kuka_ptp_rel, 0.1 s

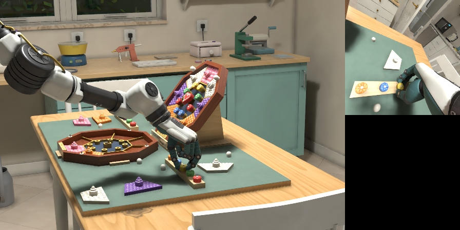R joints -7 49 67 16 -49 71, 311 -690 825, 0 0 -100, 36 -93 0, 15, tips 15 31 124, 24 60 126, 6 61 125, -10 40 65, -22 39 59. Torso joints 446. Base. Camera -989 -1455 1331, 83 51 -24, 52 -85 -2

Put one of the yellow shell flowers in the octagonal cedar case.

PTP_REL {A1 -1.99, A2 1.95, A3 2.90, A4 1.36, A5 -1.34, A6 1.58}
GRIP(0.0)
SET_middle({middle_x 0.0, middle_y -1.1, middle_z -0.3})
SET_little({little_x 0.5, little_y 0.5, little_z -1.3})
